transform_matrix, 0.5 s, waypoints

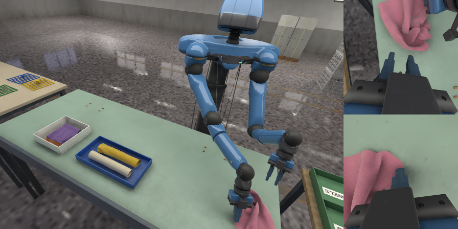R 781 -1 19, 47 -4 -88, -9 -100 0, 0. L 650 172 140, 39 -21 -90, -60 -80 -8, 29. Base. Camera 1141 -347 824, -81 1 -58, -4 100 8
right matrix: 0.877 -0.087 0.472 0.781 -0.078 -0.996 -0.039 -0.001 0.474 -0.003 -0.881 0.019; gripper: 0.000
left matrix: 0.699 -0.600 0.388 0.650 -0.569 -0.796 -0.205 0.172 0.432 -0.077 -0.898 0.140; gripper: 0.029
base: 0.000 0.000 0.000

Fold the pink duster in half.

right matrix: 0.882 -0.101 0.460 0.761 -0.089 -0.995 -0.048 -0.017 0.462 0.002 -0.887 0.015
left matrix: 0.700 -0.600 0.388 0.651 -0.569 -0.796 -0.206 0.172 0.432 -0.077 -0.899 0.139
